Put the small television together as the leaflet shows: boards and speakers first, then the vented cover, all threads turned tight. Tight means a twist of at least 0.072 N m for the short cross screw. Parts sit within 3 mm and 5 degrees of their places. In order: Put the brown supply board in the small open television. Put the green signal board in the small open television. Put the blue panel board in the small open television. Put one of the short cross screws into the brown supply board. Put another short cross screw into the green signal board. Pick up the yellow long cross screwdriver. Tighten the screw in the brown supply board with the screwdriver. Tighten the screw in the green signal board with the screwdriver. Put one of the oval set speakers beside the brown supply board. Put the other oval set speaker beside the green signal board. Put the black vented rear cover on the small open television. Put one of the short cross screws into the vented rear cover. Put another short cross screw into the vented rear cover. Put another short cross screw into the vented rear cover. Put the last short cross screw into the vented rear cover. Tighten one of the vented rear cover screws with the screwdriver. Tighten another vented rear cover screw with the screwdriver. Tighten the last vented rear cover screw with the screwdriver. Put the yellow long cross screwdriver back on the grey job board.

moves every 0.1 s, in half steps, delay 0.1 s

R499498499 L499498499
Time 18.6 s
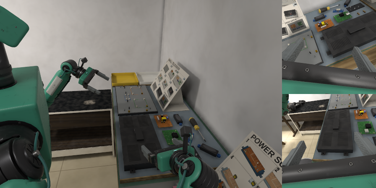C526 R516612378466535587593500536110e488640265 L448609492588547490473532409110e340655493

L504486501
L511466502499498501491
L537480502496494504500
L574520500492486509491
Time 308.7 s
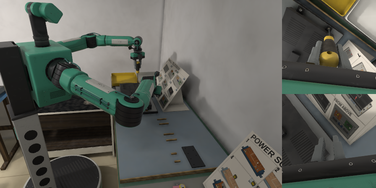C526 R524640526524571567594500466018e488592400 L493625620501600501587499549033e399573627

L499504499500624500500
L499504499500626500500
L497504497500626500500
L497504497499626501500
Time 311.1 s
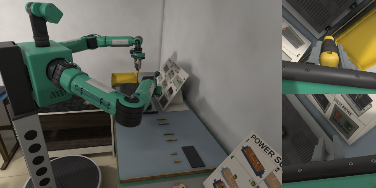C526 R524640527524571567594500466018e488592400 L492624619499600501421499561033e400575626

L497498500500378497500
L499498501500376497500
L499496501499376499500
L499496499499376499500
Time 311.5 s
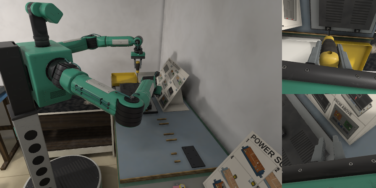C526 R524640527524571567594500466018e488592400 L493624619499600500402499481033e400575626

L499498499500376500500
L499498501500376500500e507496493
L497498503500376500500
L497496503499376499500
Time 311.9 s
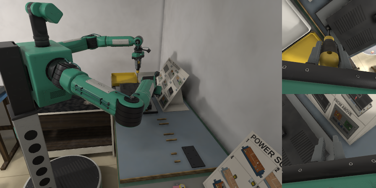C526 R524640527524571567594500466018e488592400 L493624619500600499453499412033e400574626

L497498503499376499500
L497496503500376500500
L496498502500376500500
L496498502500374500500
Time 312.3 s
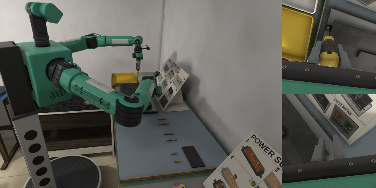C526 R524640527524571567594500466018e488592400 L493624619500600499540499408033e400574626

L494498503500374500500
L493496502500376500500
L494498500500378500500
L494498500500378500500e503494494
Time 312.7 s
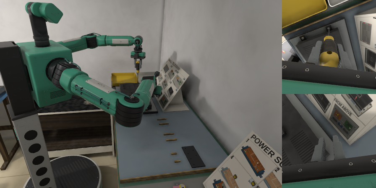C526 R524640527524571567594500466018e488592400 L493624620501600500597500475033e400573626

L494498500500376500500
L493496499499384499500
L496496499499426499500
L497498500500470500500
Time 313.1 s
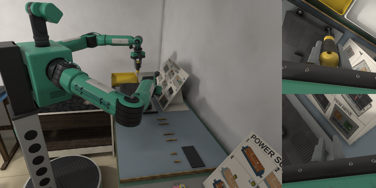C526 R524640527524571567594500466018e488592400 L493624620500600501582500558033e399571626

L497498500
hold
hold
L494504500
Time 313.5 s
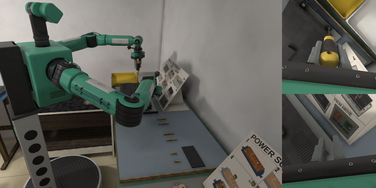C526 R524640527524571567594500466018e488592400 L493624620500600501573500568033e399571626

L494510500501506499500
L497510500500532500500
L499504501500564500500
L500504500500596500500
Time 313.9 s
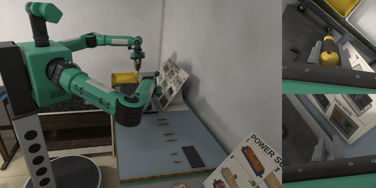C526 R524640526524571567594500466018e488592400 L493625620500600501583499556033e399572627

L500504500500616500500
L499504499500624500500
L499504499500626500500
L497504497500626500500
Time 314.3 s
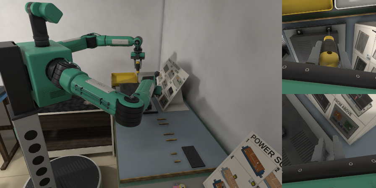C526 R524640527524571567594500466018e488592400 L493625620501600501598499478033e399573626

L497504497499626501500
L497504497499626501500
L497504497500626503500
L496504496500626503500
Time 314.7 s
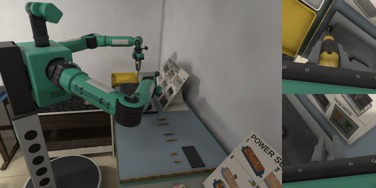C526 R524640527524571567594500466018e488592400 L494625620501600500544499410033e400574626

L496504496500626503500
L493504496499626501500
L491504497499626501500
L493504499500626503500
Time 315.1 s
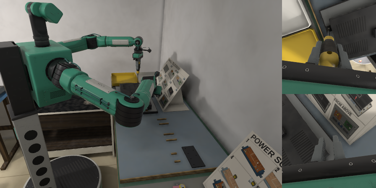C526 R524640526524571567594500466018e488592400 L494625619501600500457500410033e400574626

L493504499500626503500
L493504499500626503500
L492504500500626503500
L492504500500624503500
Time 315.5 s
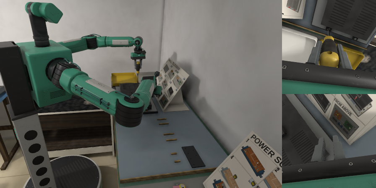C526 R524640526524571567594500466018e488592400 L493625619500600499403500477033e400575626

L492504500501626501500
L493504502501626501500
L493504502501618501500
L496496502501574501500
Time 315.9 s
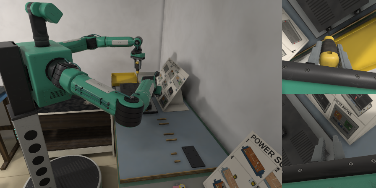C526 R524640526524571567594500466018e488592400 L493625619500600500421500562033e400575627

L496490502501524501500
L497488500500474503500
L496492499501436501500
L497496497500404500500
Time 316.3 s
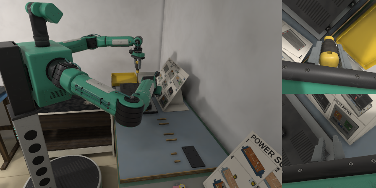C526 R524640527524571567594500466018e488592400 L493624619499600500426499567033e400575626

L499498499500386497500
L499498499500378497500
L499498501499376499500
L499496501499376499500
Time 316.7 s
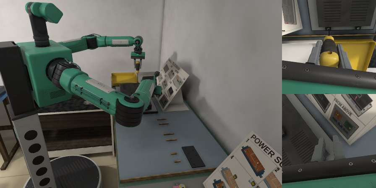C526 R524640527524571567594500466018e488592400 L493624619499600500400499492033e400575626

L499496501500376500500
L497496500500378500500
L499498501499376499500
L497498503499376499500
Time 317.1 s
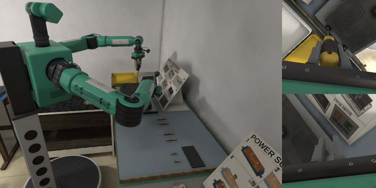C526 R524640527524571567594500466018e488592400 L493624619500600499444499417033e400574626

L497498503500376500500e503494494
L497496503500376500500
L496496502500376500500
L496498502500374500500
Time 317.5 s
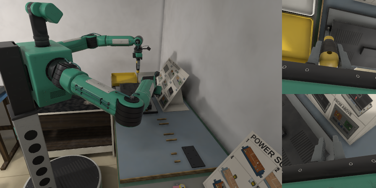C526 R524640527524571567594500466018e488592400 L494624619500600499529499404033e400573626

L496498502500376500500
L496498502500376500500
L493498502500376500500
L493498502500376500500
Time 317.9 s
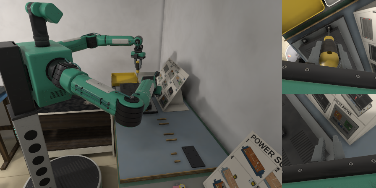C526 R524640527524571567594500466018e488592400 L493624620500600500593500464033e400572626

L494498500499376499500
L494496497499376499500
L493496499500384500500
L494496500500426500500
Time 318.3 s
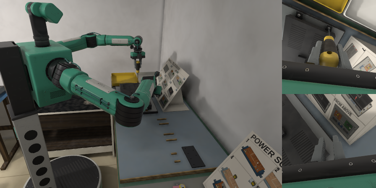C526 R524640527524571567594500466018e488592400 L493624620500600500587499549033e399572627

L497498500500470500500
L497498500
hold
hold
L496506499
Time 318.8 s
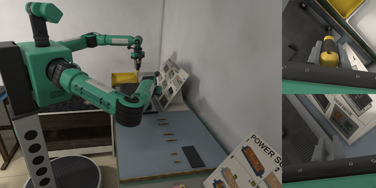C526 R524640527524571567594500466018e488592400 L493624620500600501574500568033e399571626

L496512499501504499500
L497510500500526500500
L497504503500554500500
L499504501500586500500
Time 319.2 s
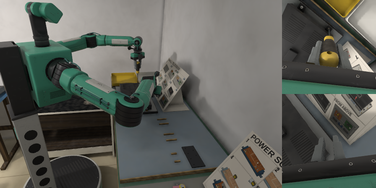C526 R524640526524571567594500466018e488592400 L493626620500600501581499558033e399572627

L499504501500610500500
L500504500500620500500
L499504499500622500500
L500504497500624500500
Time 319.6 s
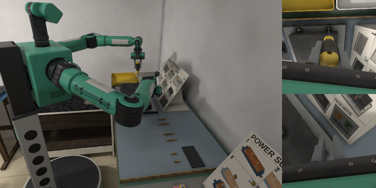C526 R524640527524571567594500466018e488592400 L493626620501600500597499475033e399573626

L498504496500624500500
L497504497500624500500
L497504497500622500500
L497504497499622501500
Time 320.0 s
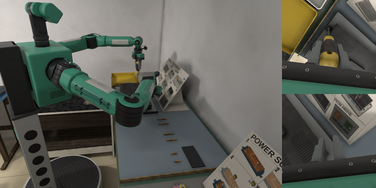C526 R524640526524571567594500466018e488592400 L493626620501600500552500414033e400574626

L496504496500624503500
L496504496499624501500
L494506497499624501500
L494506497499622501500
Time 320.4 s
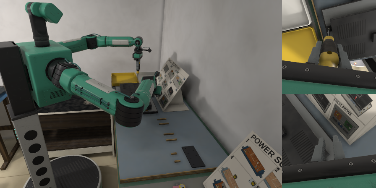C526 R524640526524571567594500466018e488592400 L494626619501600500467500406033e400574626

L491506497500618503500
L497498500500476500500
hold
hold
